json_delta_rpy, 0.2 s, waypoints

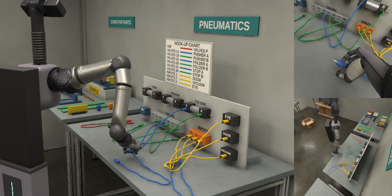R 148 -457 874, 29 41 -87, 81 -58 0, 3, tips 13 27 90, 17 47 92, 5 38 53, -9 36 47. Base. Camera -1106 -1274 1488, 84 49 -23, 50 -86 1

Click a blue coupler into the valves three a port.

{"arm": {"position": {"x": -1.3, "y": -1.6, "z": -0.6}, "rotation": {"roll": 0.1, "pitch": -0.1, "yaw": 0.0}, "grip": 0.00, "thumb": {"thumb_x": 2.7, "thumb_y": 12.7, "thumb_z": -5.8}, "index": {"index_x": 1.4, "index_y": -12.6, "index_z": -7.1}, "middle": {"middle_x": 0.0, "middle_y": -0.2, "middle_z": 0.5}, "ring": {"ring_x": 0.0, "ring_y": -0.8, "ring_z": 0.7}}, "base": {"forward": 6.8, "left": 13.0, "turn_left": 0.0}}
